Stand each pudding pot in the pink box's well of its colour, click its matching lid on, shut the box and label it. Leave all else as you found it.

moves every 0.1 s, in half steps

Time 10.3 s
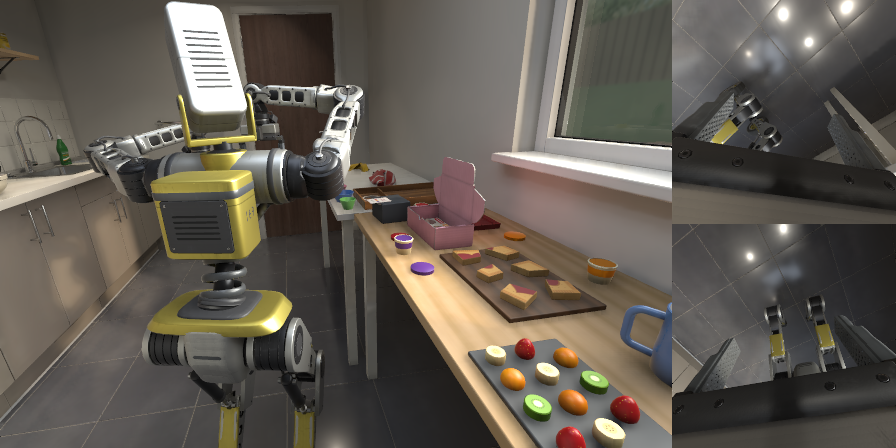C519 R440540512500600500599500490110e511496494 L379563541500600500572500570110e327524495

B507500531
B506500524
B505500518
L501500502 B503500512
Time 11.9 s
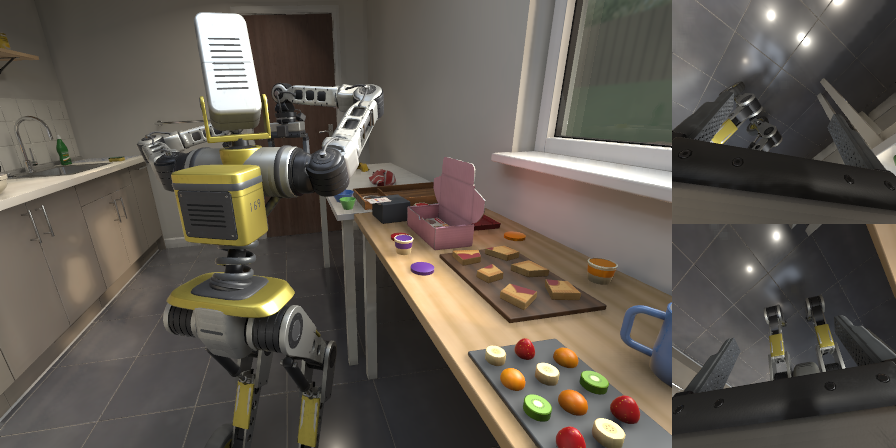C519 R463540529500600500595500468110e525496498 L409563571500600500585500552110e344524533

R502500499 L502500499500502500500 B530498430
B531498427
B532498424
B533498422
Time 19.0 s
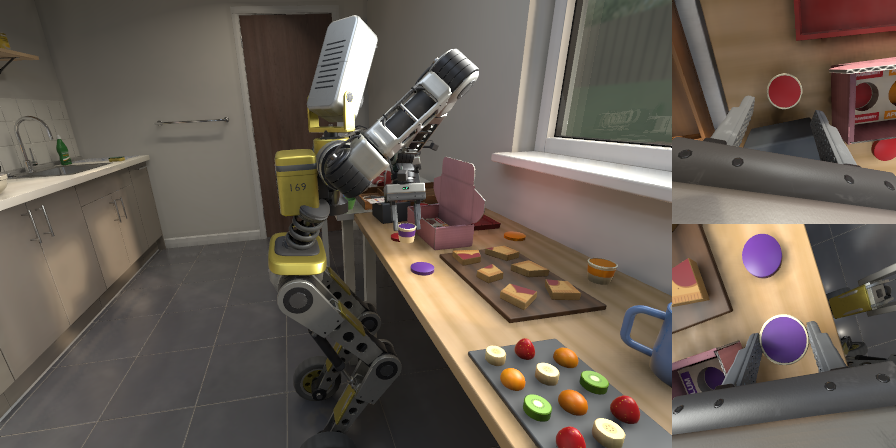C519 R550582469502592461400500494052e564485437 L576575553520598496480500402066e522530612

R574432531503448501500e487486469
R585444536502440499500e497498477
R593468539499436498500e509510492
R595490540497434497500e517520504
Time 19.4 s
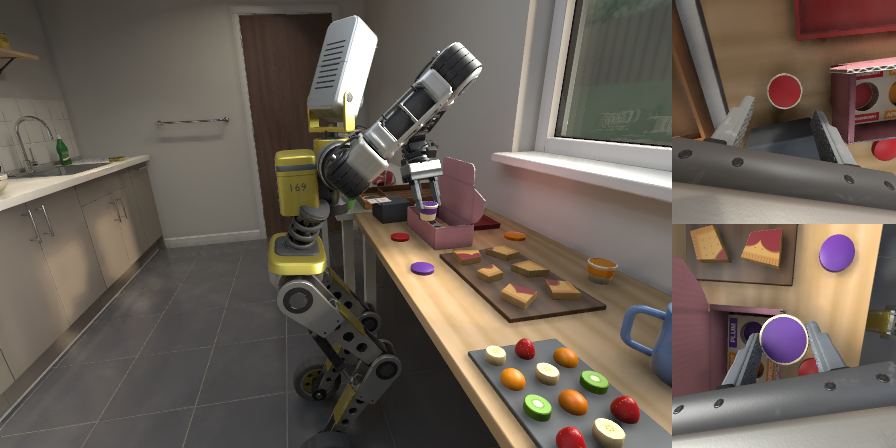C519 R568570477518593467412500452052e563485432 L576575553520598496480500402066e522530612

R582510534495442498500e520522511
R563520525495456498500
R535516516497474497500
hold
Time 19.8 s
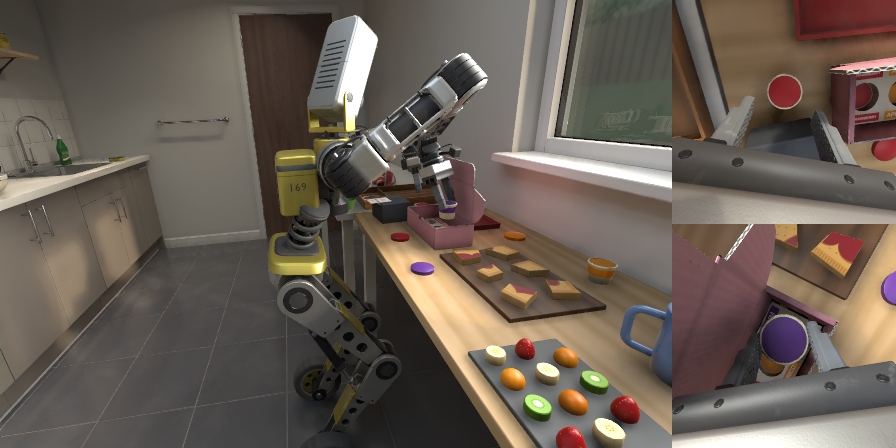C519 R582572483530591472433499426052e567489434 L576575553520598496480500402066e522530612

R500502500
hold
hold
hold
R498522501
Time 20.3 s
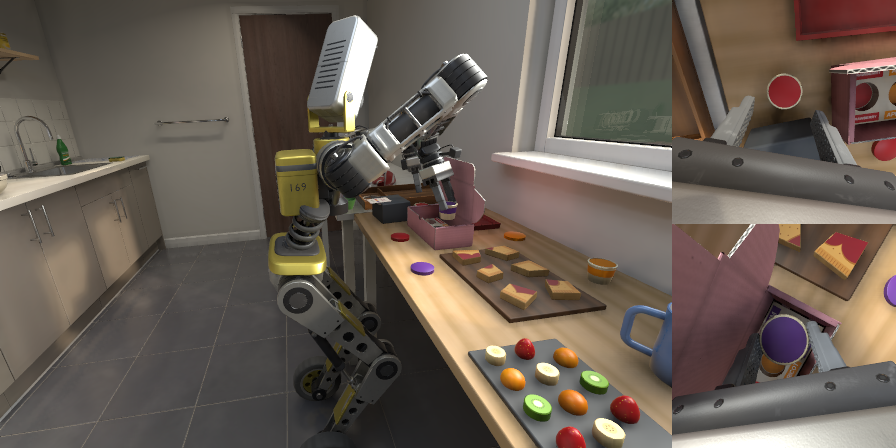C519 R582572483530591473434500425052e567489434 L576575553520598496480500402066e522530612

R496542502
R497550503
R499548503
R500544500
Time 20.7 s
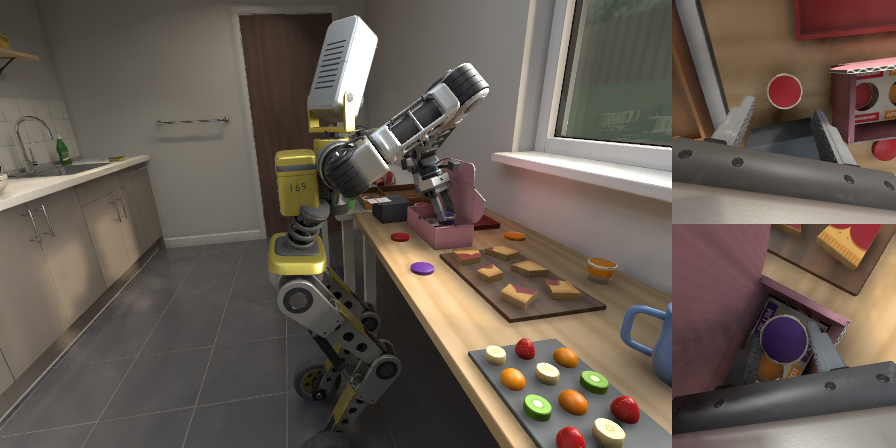C519 R582583483530591472434500425052e570494438 L576575553520598496480500402066e522530612

R500540500
R498534501
R499526503502500499508
R501514502
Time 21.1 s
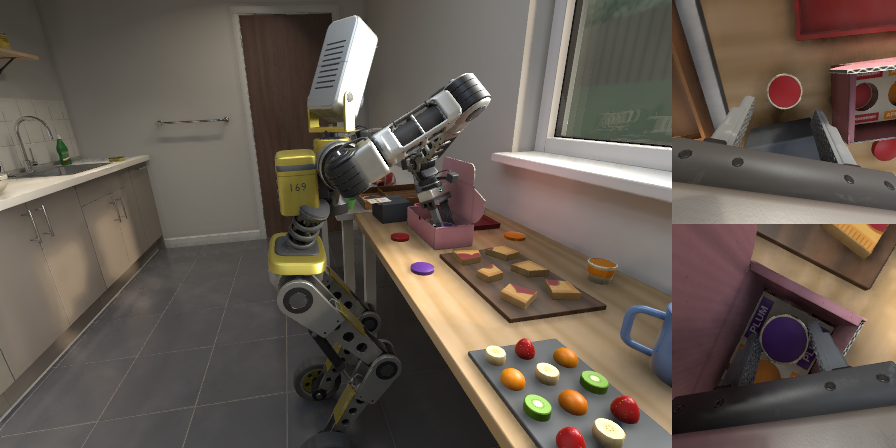C519 R581590483531591473434500425060e572498440 L576575553520598496480500402066e522530612

R500504500
hold
R500500500
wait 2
R500478500e491484495 L504526498
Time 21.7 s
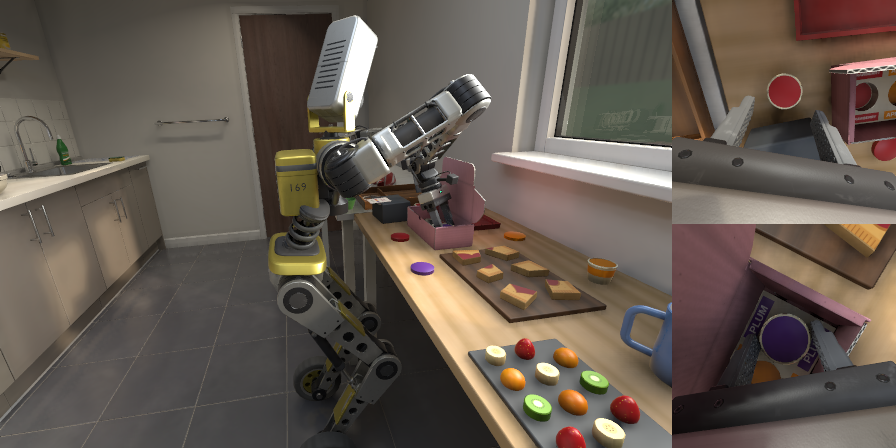C519 R581591483531591473434500425060e573498441 L576576553521598496480500402066e522530612

R500458500e484472487 L510552498
R500452500 L510560498
R499456498 L512554497e506516499
R500474500 L509548496e507508497
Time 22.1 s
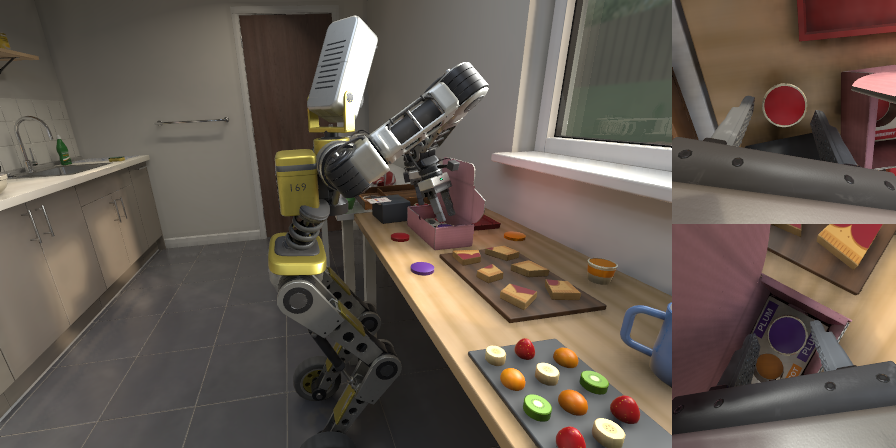C519 R581581483531591473434501425060e569493437 L579589552520598496480500402066e524534612

R500492500 L507542497e506510498
L506524499e504508498
Le500504500
hold
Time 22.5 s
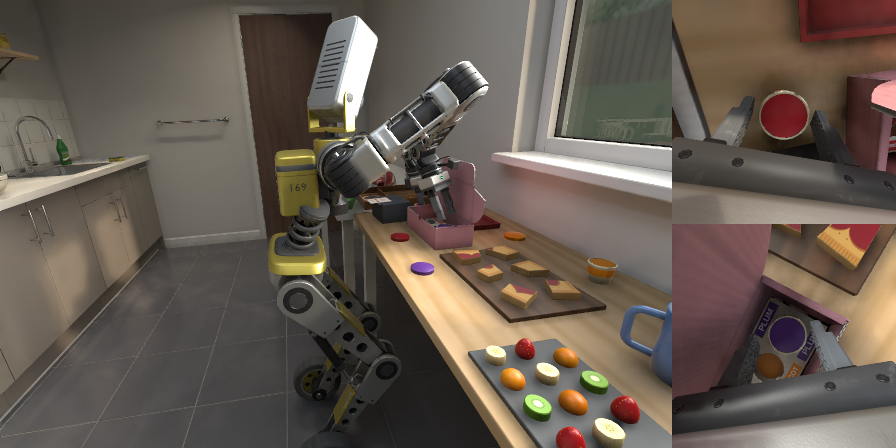C519 R581580483531591473434500425060e569492437 L579593552520598496480500402066e525536611

L498500501500500500497
hold
L500500500500500500497
hold
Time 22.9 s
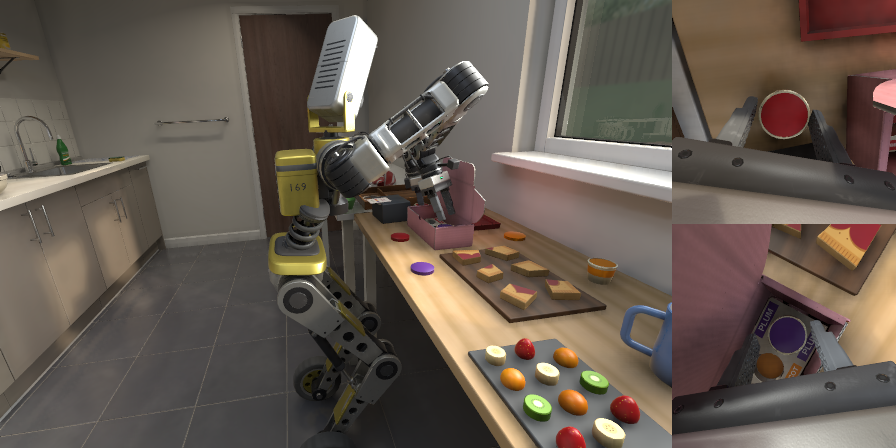C519 R581580483531591473434500425060e569492437 L579593552520598496480500402060e525536611

L500500500500500500497
hold
L500500500500500500497
hold
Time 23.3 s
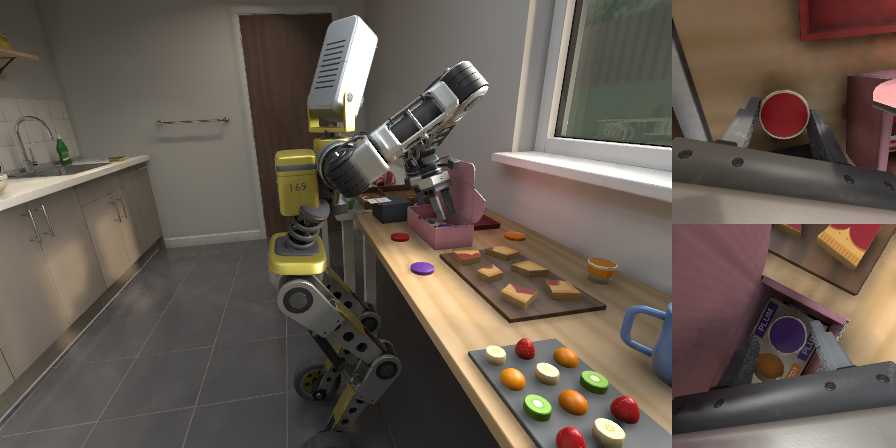C519 R581580483531591473434500425060e569492437 L579593552520598496480500402053e525536611

L500500500500500500497
hold
hold
L500500500500500500497
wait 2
R488480481500498500506 L499470503500502500500
R477460457 L498438505498506501500
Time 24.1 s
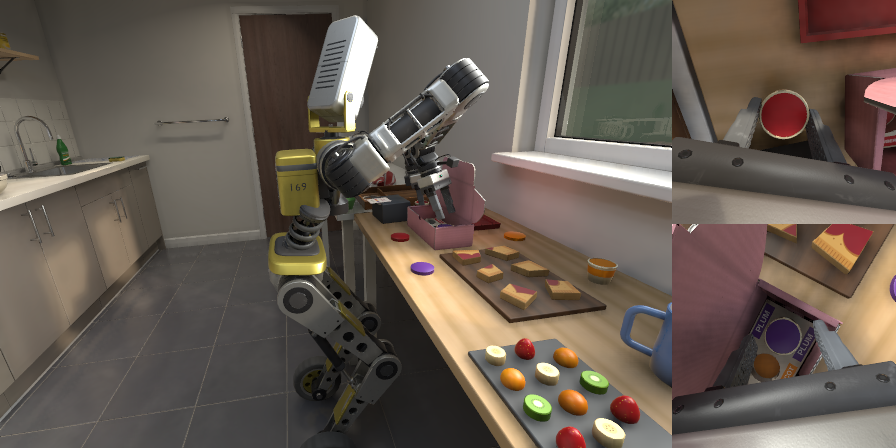C519 R580577481531591473434500425066e568491435 L579588553520598496479500402051e524535612

R480448437500498500500 L491416508498514501500
R491448423498498501500 L484410509500524500500
R507452414498496501500 L481422476501534502500
R521460411e458500392 L481444436499538503500
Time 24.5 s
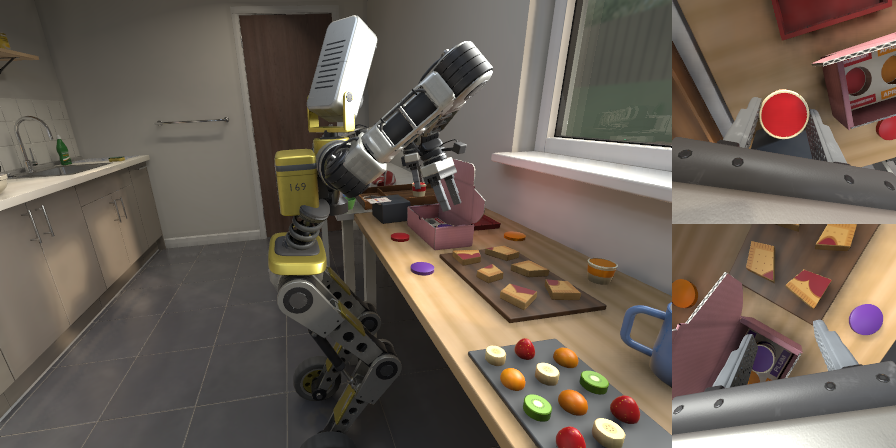C519 R579566463531591474436500423066e561487415 L576571549518598491459499409051e523529612

R533468410501498502500e456512397 L488472411500534500500
R541474413498496501500 L494496400500528500500
R548480414498496501500 L499512396500524500500e578490443
R556486417500496500500e471548421 L506518402499522498500e569492438
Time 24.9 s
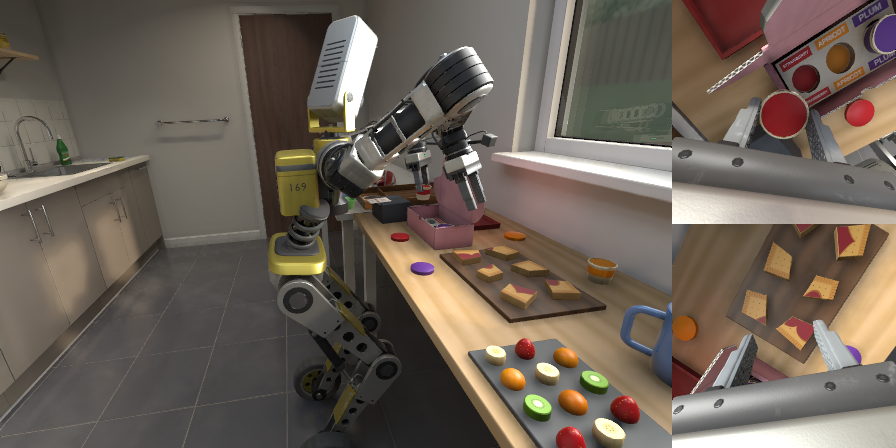C519 R589561444531592475438500421066e552492393 L575570527516598488440500420051e538526602

R562490421e480558432 L510516415499518498500
R567496423497496499500e488560446 L511514434500514500500
R572502430497496499500e495554463 L507508465500508500500
R575506435499496498500e496538476
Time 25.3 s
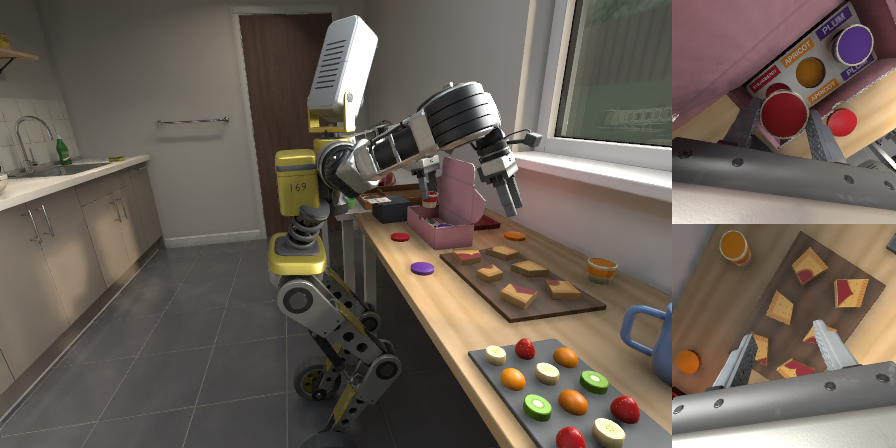C519 R604561427532592476440499420066e549505380 L577573516515598487434500425051e548526592

R580512444499496498500
R585518450500494500500
R590528461500494500500e529526512
R591534474499494498500 L500500500
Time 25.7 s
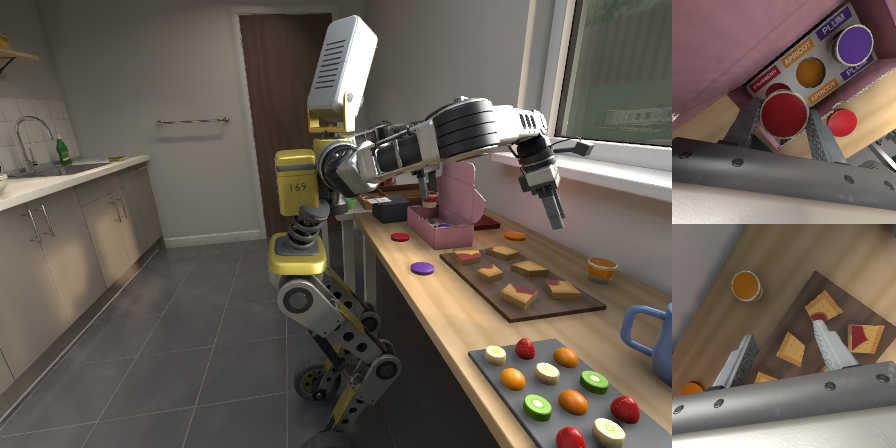C519 R623566417532592477444499417066e552510380 L577573516515598486434500425051e548526592

R592542491499494498500
R587546506501494497500
R574542514501494497500
R555534518
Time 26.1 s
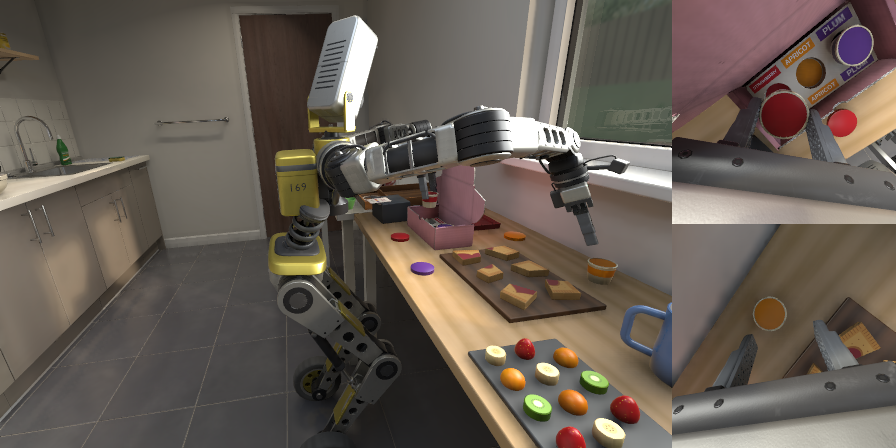C519 R641575417534592478447499415066e562514388 L577573516515598486434500425051e548526592

R530520515
hold
hold
hold
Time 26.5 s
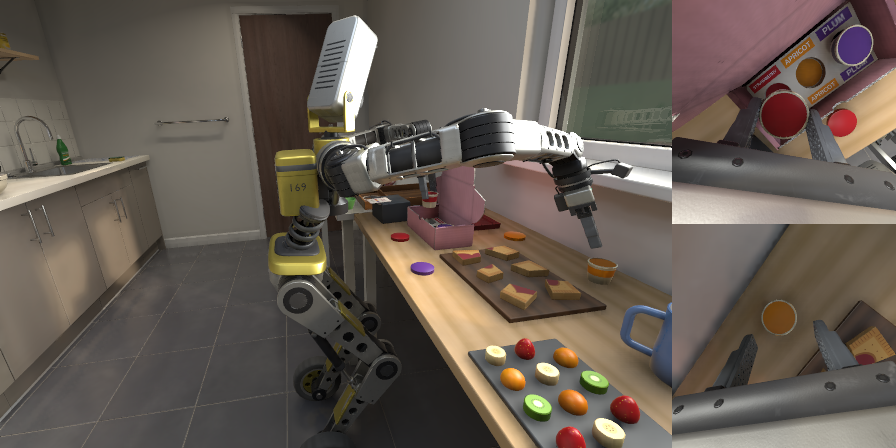C519 R643577418534591478447500415066e565515391 L577573516515598486434500425051e548526592

R501500502500498500500
hold
L499512503
L500532504
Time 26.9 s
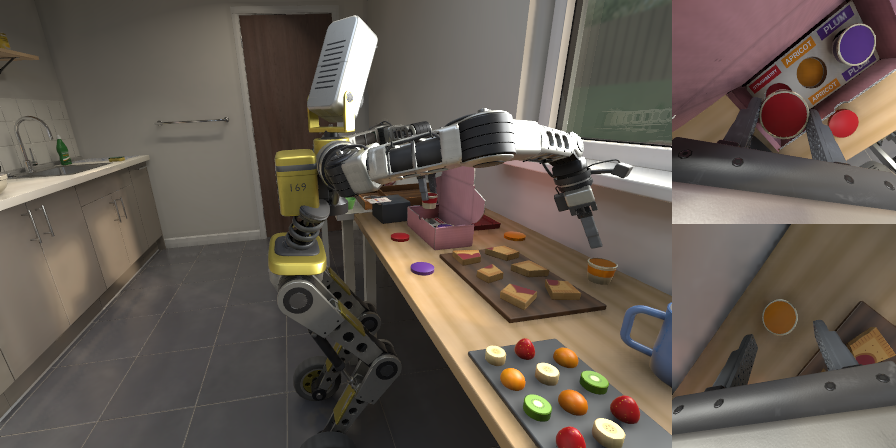C519 R643577418535591479448500415066e565515391 L577575516515598486434500425051e548527592

L500546504
L500550504
L499546503
L500542500
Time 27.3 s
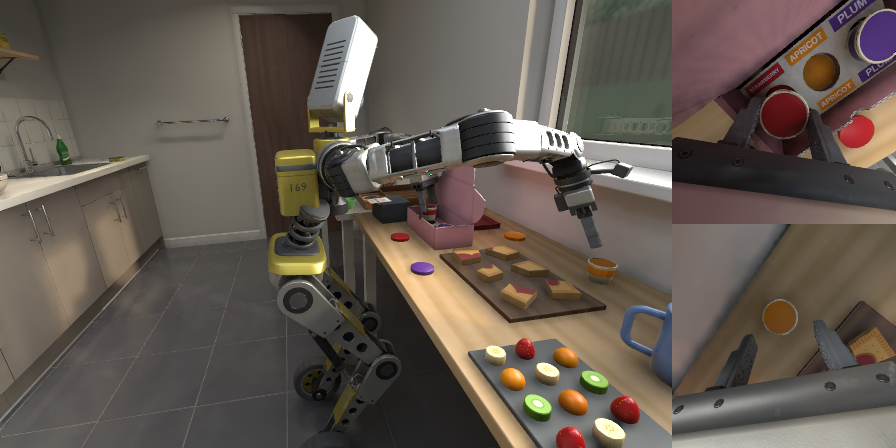C519 R643577419534591479448500415066e565515391 L577586517515598486434500425051e548532593

L499536498
L499530498
L499522498500502500508
hold
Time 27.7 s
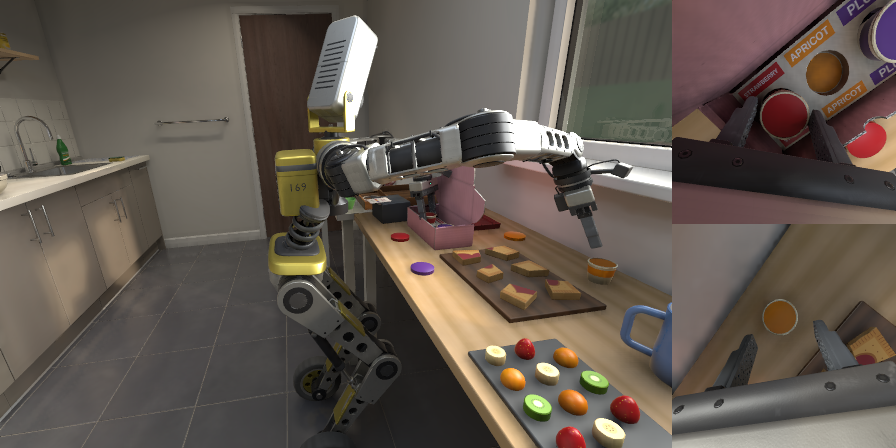C519 R643577419534591479448500415066e565515391 L576592517515598486433500426059e548536593

L500502500500500500500
hold
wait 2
R511522500 L501478502
R521546498 L501456502
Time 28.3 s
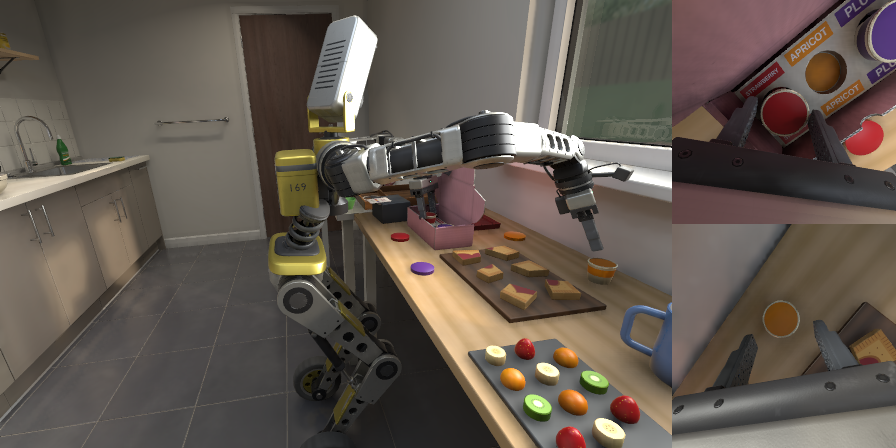C519 R645580418534591479448500415066e565516392 L577588517515598486433500425059e548535593

R522556495 L500450500
R520550491 L500458500
R518544490 L500474500
R515538494
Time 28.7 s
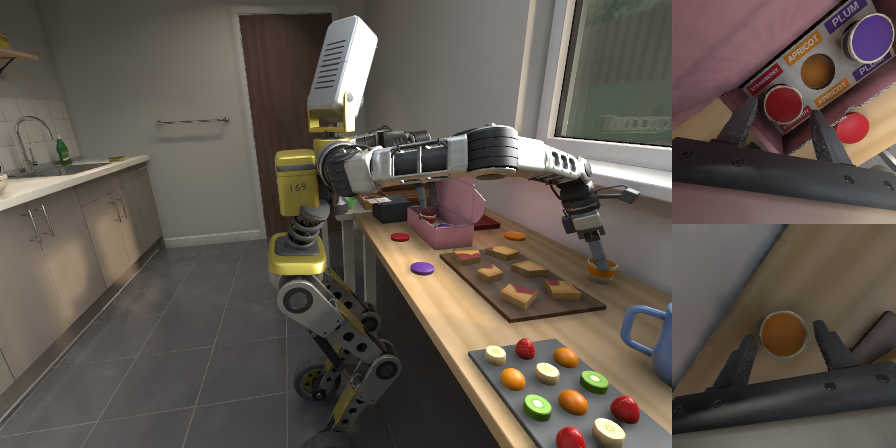C519 R649591417534592479448500415066e569521394 L576581517515598486433500425059e548531593

R509522496
hold
hold
R498500501500500500497
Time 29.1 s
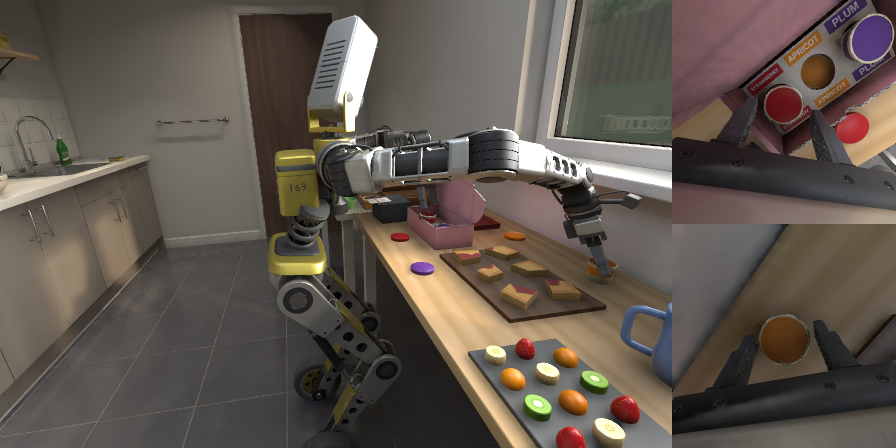C519 R650593416534591479448500415066e570523395 L577581517515598486433500425059e548531593

hold
R499500498500500500497
R500498500500500500497
R500500500500500500497
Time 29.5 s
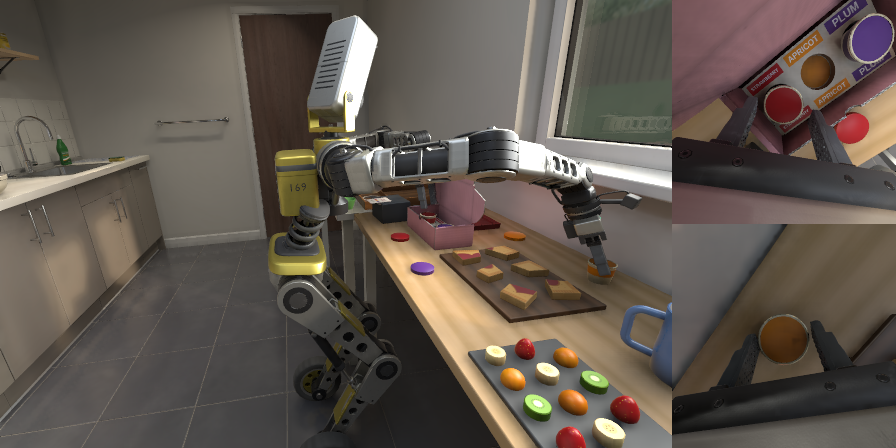C519 R650593416534591479448500415059e570523395 L577581517515598486433500425059e548531593

R500500500500500500497
R500500500500500500497
R500500500500500500497
R500500500500500500497
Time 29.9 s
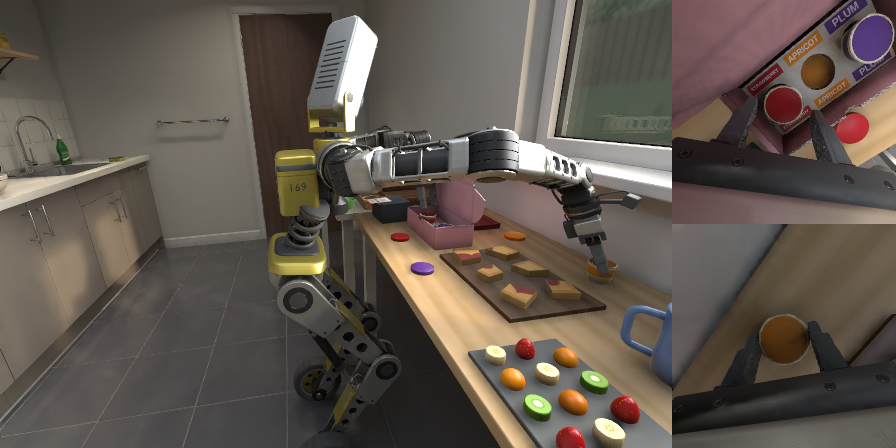C519 R650593416534591479448500415053e570523395 L576581517515598486433500425059e548531593

R500500500500500500497
hold
hold
R500500500500500500497
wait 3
R493474503 L491482525500482504506
R481448510500498500500 L479464553500462511500
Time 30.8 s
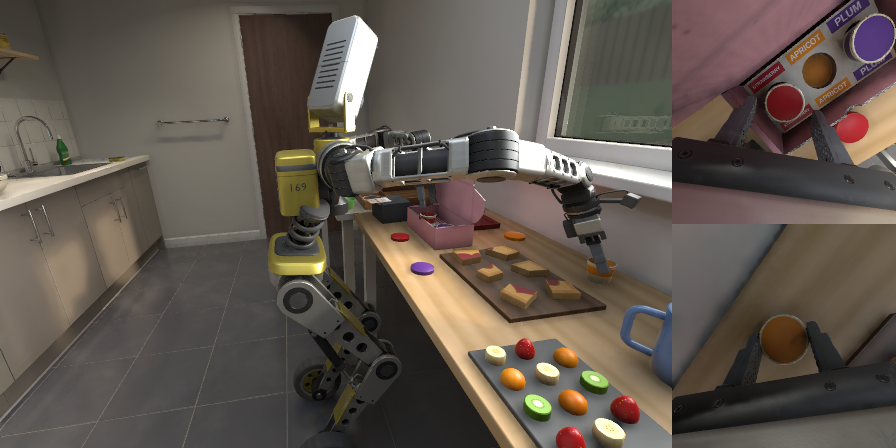C519 R649591417534591479448500415052e569522394 L576579519515598487438499422065e546530595

R453444527500492500500e475462478 L469452570499448513500e453470544
R426456540499490503500 L468448579502440514500
R414462543498488505500 L468444583503438516500
R414462543498486505500 L466444582504438514500
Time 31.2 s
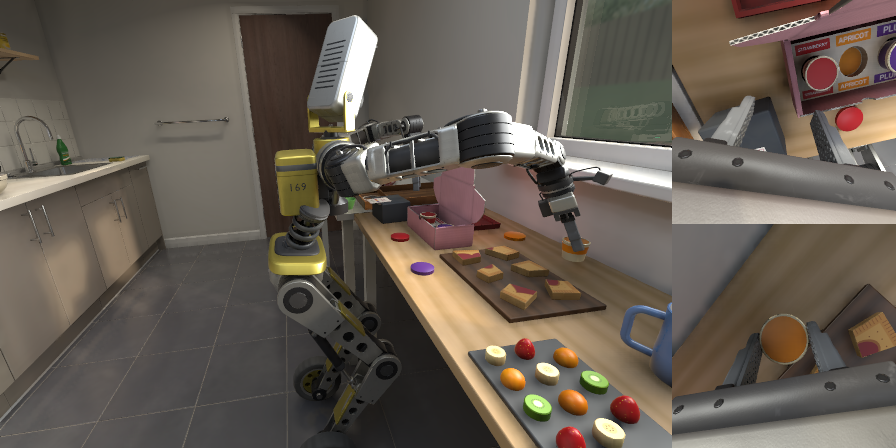C519 R635580424535592481454498411052e563515388 L569568536508599492477495403065e535524605

R414460543500484504500 L466444584506438513500
R413460541500482504500 L467446581506440513500
R413460541499478507500 L472452571507448510500
R414458543499474507500 L478462555506460508500
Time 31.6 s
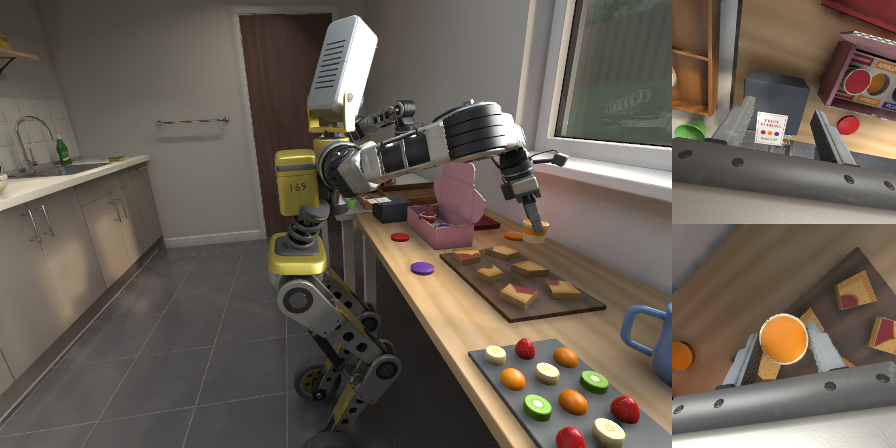C519 R616571433534593485468496405052e556511383 L562556553502600498522498402065e522521611

R415458545499468509500e475480487 L489480531504476505500
R416460547499462509500e476480491 Le493490503
R420462556501450508500e482482494 L500500500
R424468567504440509500
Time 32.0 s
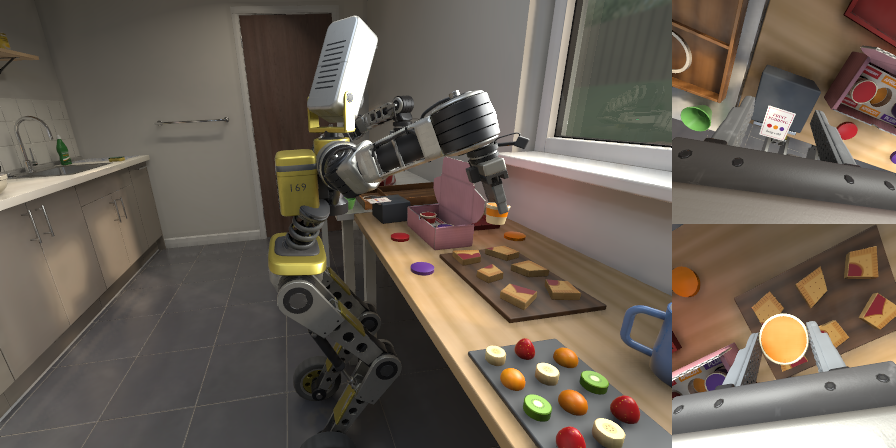C519 R597562444532595494497495400052e551507381 L560553557500600500532500405065e519519612

R438484583505434507500
R452498597506432504500
R464512604507434501500
R473522605506440499500e544488553
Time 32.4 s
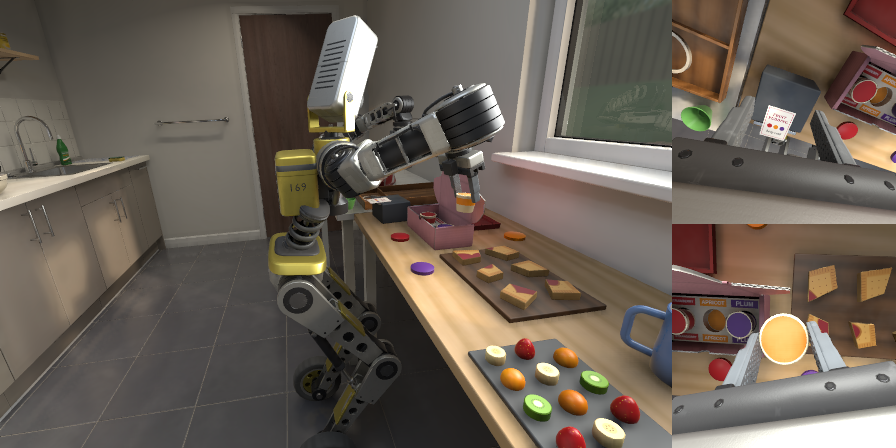C519 R586561464527595513546499411052e556505386 L560553557500600500532500405065e519519612

R479528605507448497500e547490560
R484530605508454494500e550500566
R487532606508458494500e551506568
R488530603508462494500e547508574
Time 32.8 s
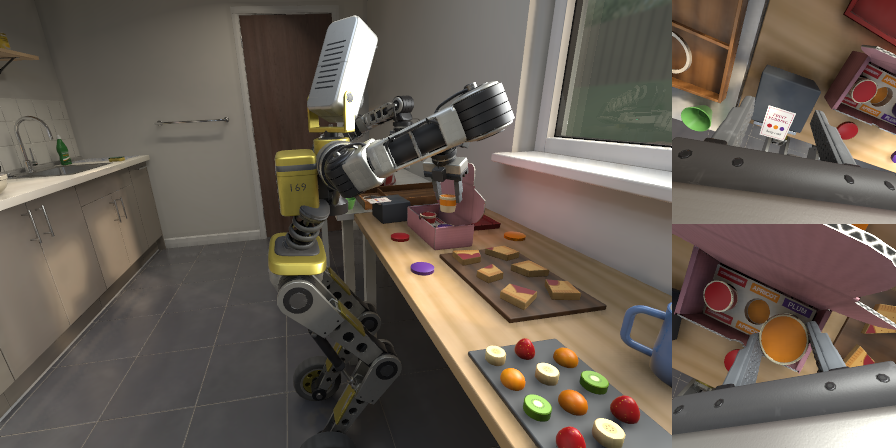C519 R581568487523593527574501433052e567504401 L560554557500600500532500405065e519519612

R489528587508468492500e537510567
R492522569506476493500e527510554
R496512541504486498500e515508530
hold
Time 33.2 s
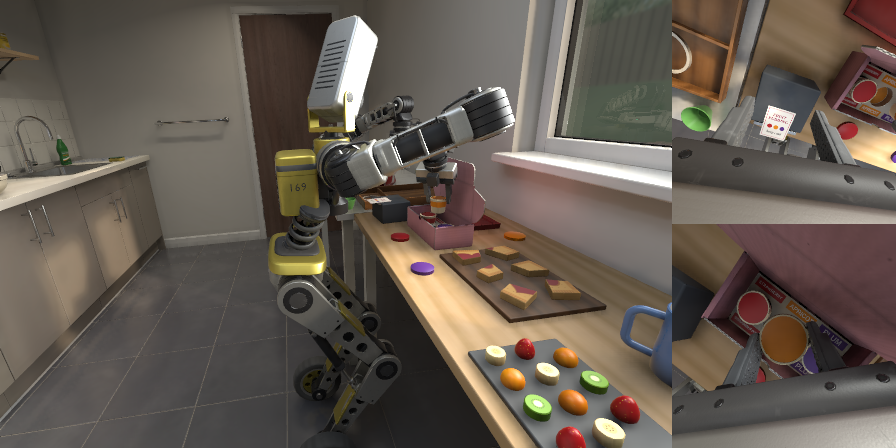C519 R579573501521592534585500448052e573506412 L560554557500600500532500405065e519519612

R501500502502500499500
hold
hold
R498520496
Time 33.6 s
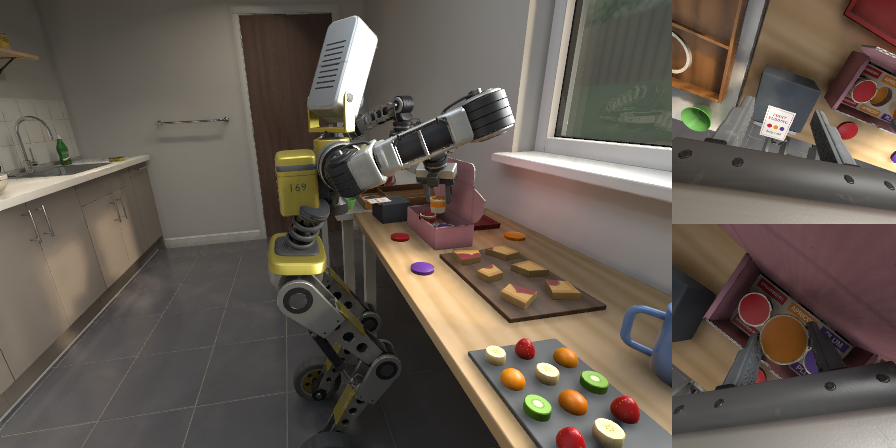C519 R580573501521591535585500448052e573506412 L560553557500600500532500405065e519519612

R498542494
R499552494
R498550496
R499544498
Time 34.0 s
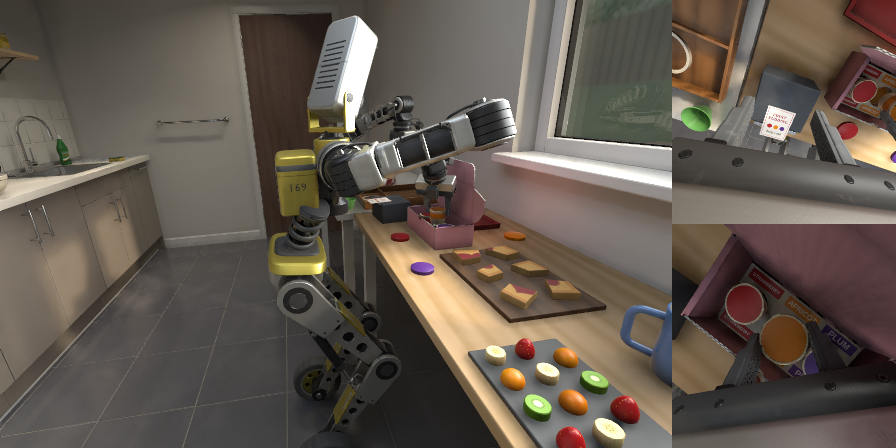C519 R579583500521591535585500448052e575511413 L560553557500600500532500405065e519519612

R502538499
R504532500
R507528501500500500508
R504516500
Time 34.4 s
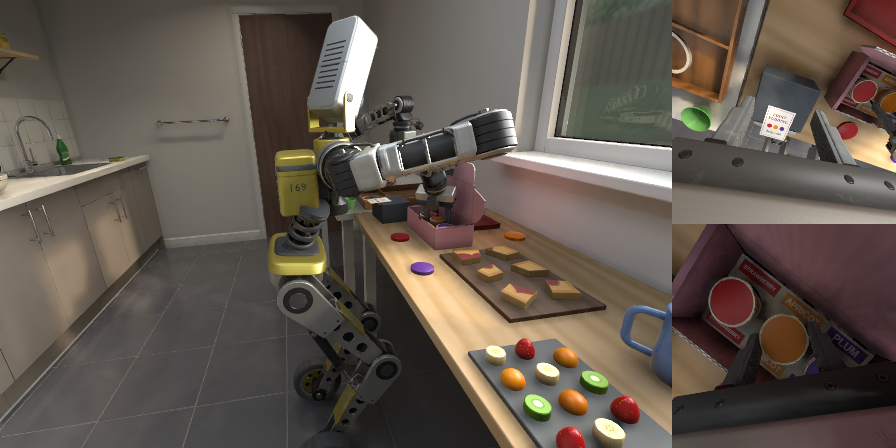C519 R580591501521591535585500448060e577516414 L560553557500600500532500405065e519519612

hold
hold
hold
hold
R500470500e492476497 L493514473502490499505
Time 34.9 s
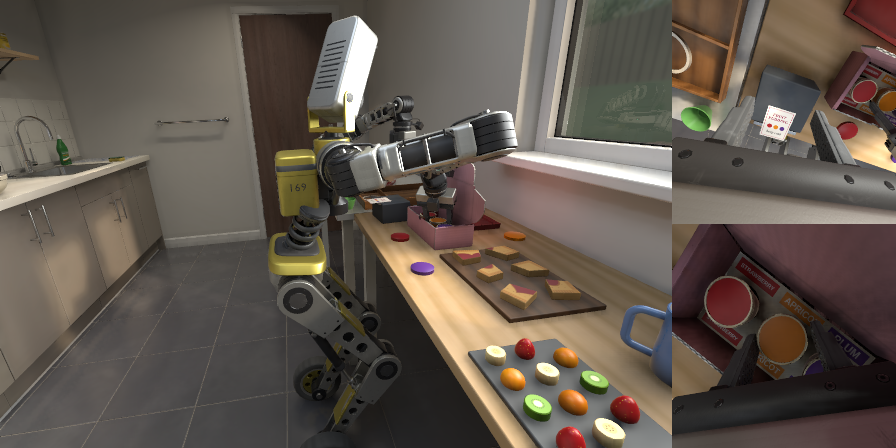C519 R580591500521591535585500448060e577516414 L560553557500600500532500405065e519519612

R498440496500500500511e485460489 L486526443504478498500
R496426480501506502500e476460469 L483534425507470495500
R494424461500512504500e468464451 L483540414507466495500
R498424444501514506500e458470437 L480542408507464495500
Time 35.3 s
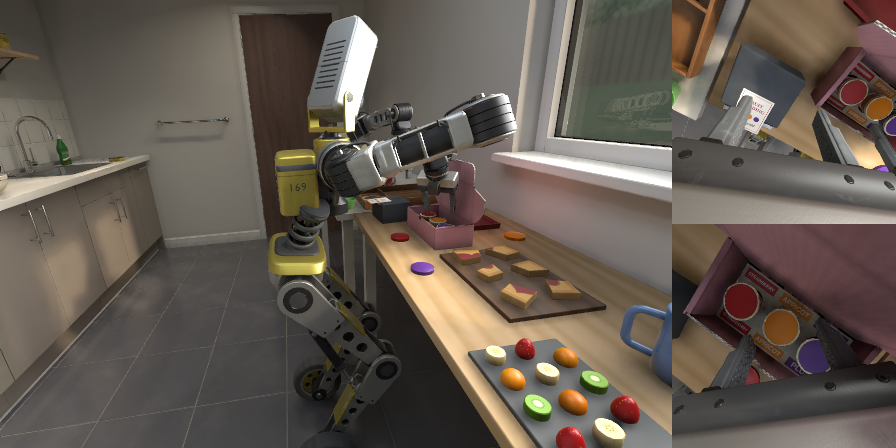C519 R579576496522592534583501444071e572508408 L557561541502600505551503414070e531516605

R504426433499516507500 L479540409507464495500
R510430426499518507500 L479540409506464493500
R515436424499518507500 L479542409506464493500
R525442422499518507500 L480542408504464494500
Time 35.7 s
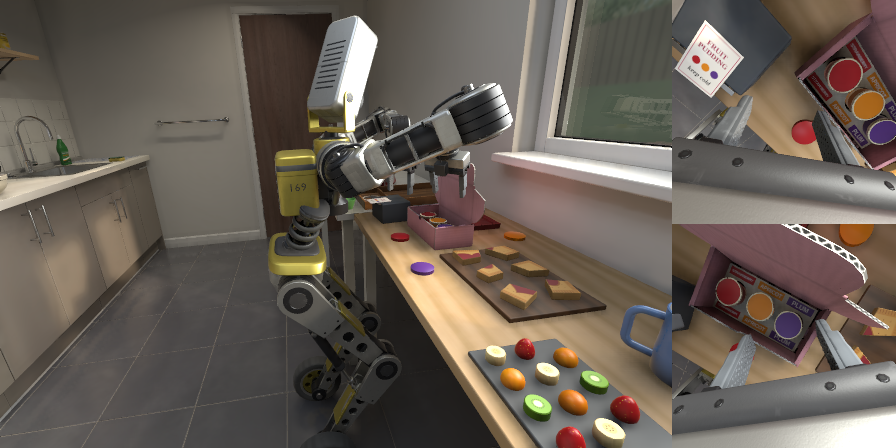C519 R581560480521593531575505434071e561505392 L552570521504599512572505431070e549511586

R535448420497518508500 L480542408503464492500
R547458421497520508500e466510460 L479540409505464491500
R559470425496520506500e476506475 L480540413505466491500
R574490440493518505500e498504496 L483534425503470492500
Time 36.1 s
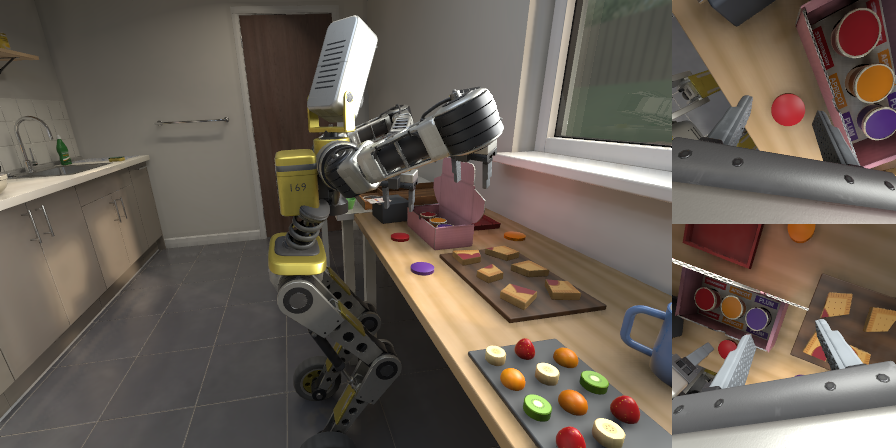C519 R592551463520594526564508423071e553507382 L548579501506598518588503453070e560510560

R586510461492518506500e518500516 L487526440501478493500
R587532491491516504500 L493516468500488496500
R582548515493514503500 L498504490
R576558535494510501500 L500500500
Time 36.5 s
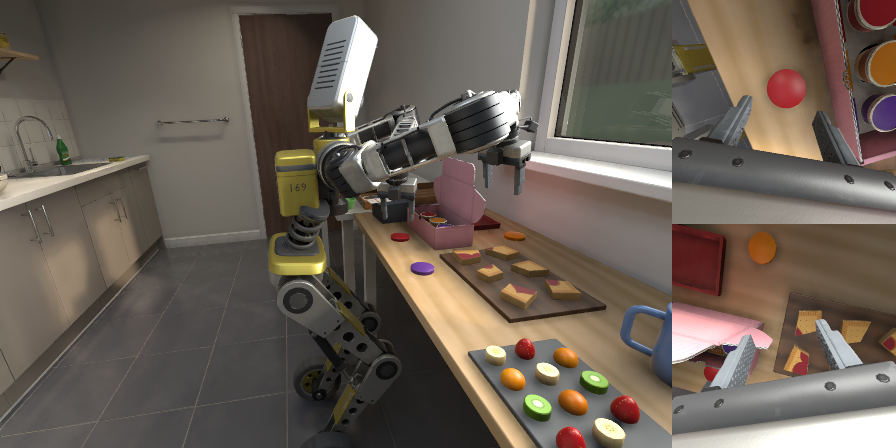C519 R610556459519597518554506416071e560508389 L546583492508598520593500463070e562511548

R567562550494508501500
R557564558494506501500
R553566562496504500500
R548566566496504500500e544518581
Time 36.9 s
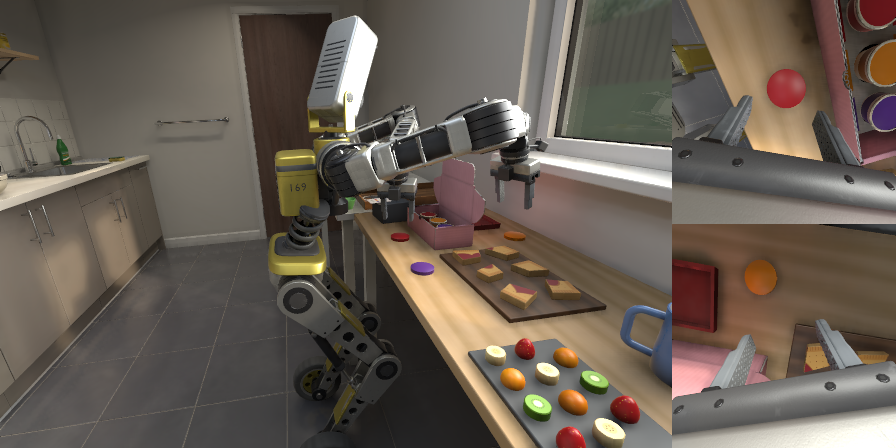C519 R624570470518598513550503413071e572512405 L546583493508598519593500463070e562511548

R544564568
R537554560497502499500
R528542549497502499500
R514524529
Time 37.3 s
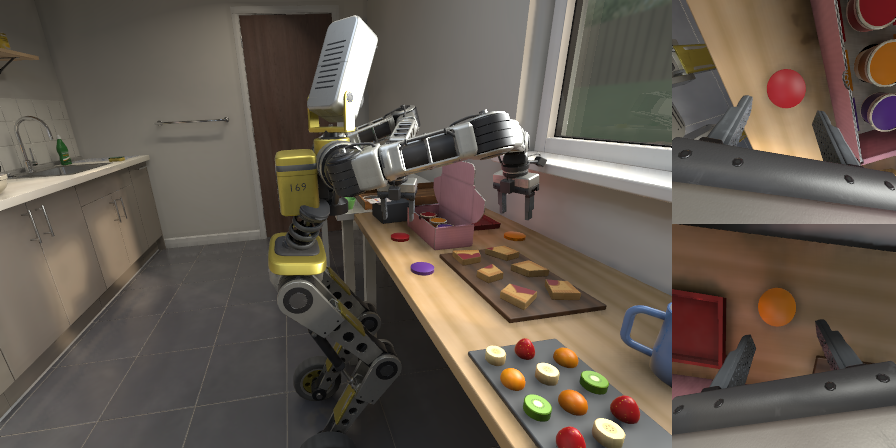C519 R632582483518598510548500412071e579517421 L546583492508598519593500463070e562511548

hold
R499500503
hold
hold
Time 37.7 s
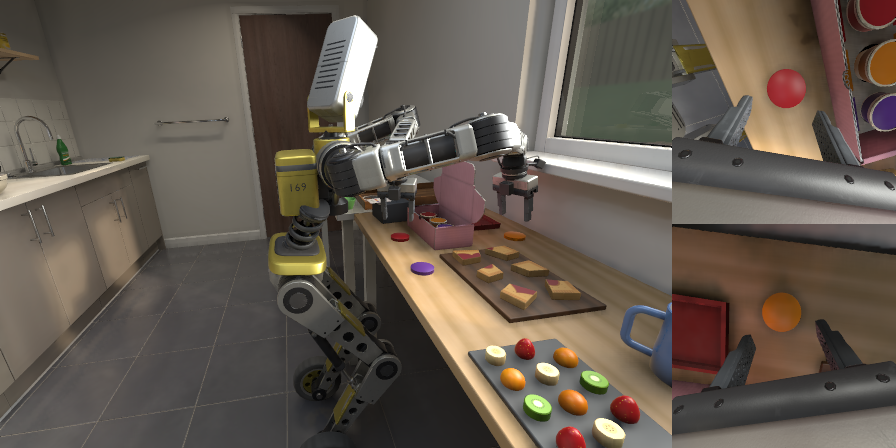C519 R632583484518598510548500412071e579517422 L546583493508598519593500463070e562511548

hold
R500500500 L504524505
L508548509
L509556511
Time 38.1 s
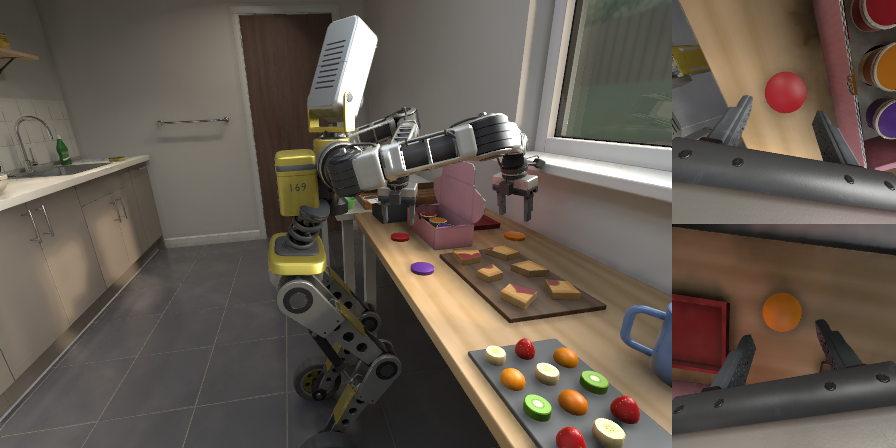C519 R632583484518598510548500412071e579517422 L547588494508598520593500463070e563514549

L507554510
L504548509
L504540509
L502522506
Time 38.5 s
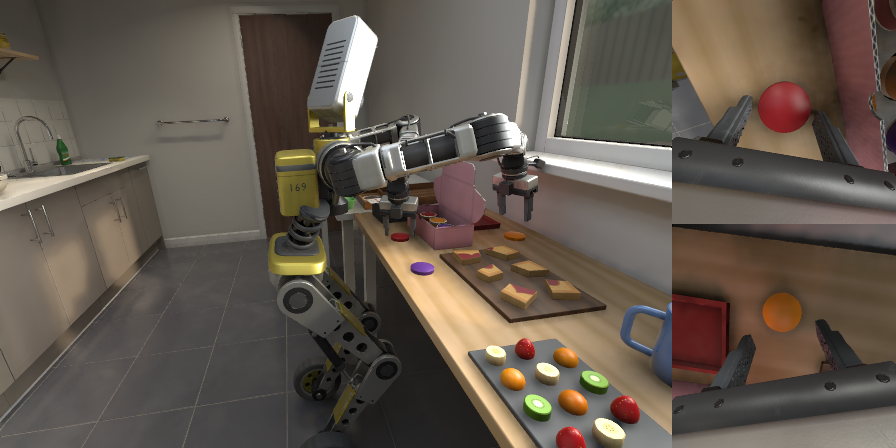C519 R632583484518598510548500412071e579517422 L548599496508598520593500463070e564519549

hold
hold
L500500500500500500497
hold
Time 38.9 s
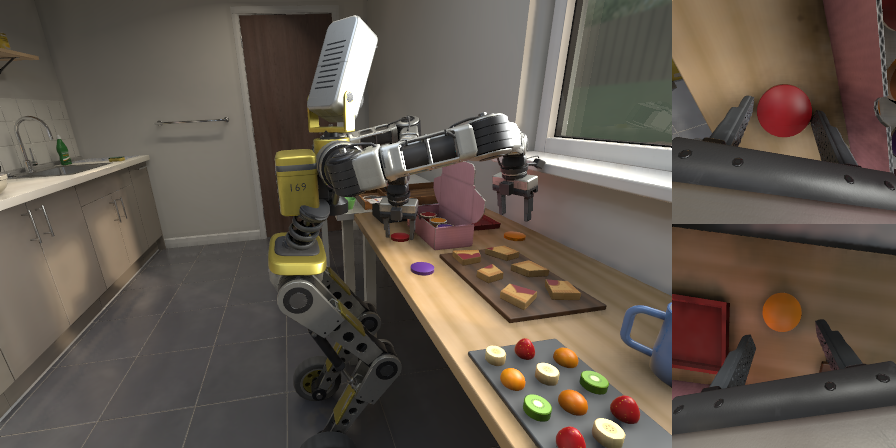C519 R632583484518598510548500412071e579517422 L548600496508598519593500463067e564520549

L500500500500500500497
hold
L502500499500500500497
hold
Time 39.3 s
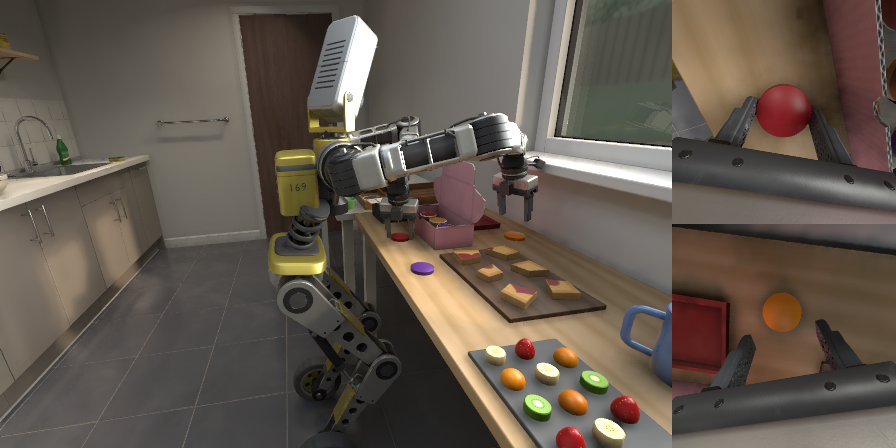C519 R632583484518598510548500412071e579517422 L548600496508598519593500463061e564520549

L500500500500500500497
hold
L500500500500500500497
hold
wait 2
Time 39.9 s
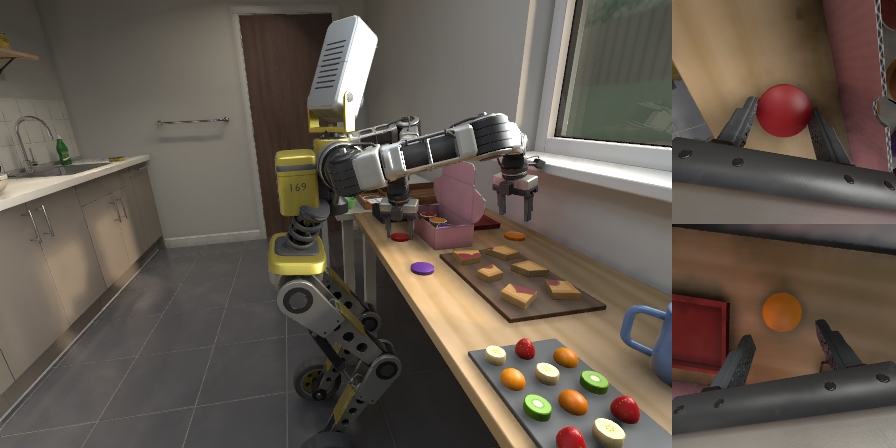C519 R632583484518598510548500412071e579517422 L548600496508598519593500463059e564520549

L500470500
L503438503
L513418510500502500500
L522410515500504500500
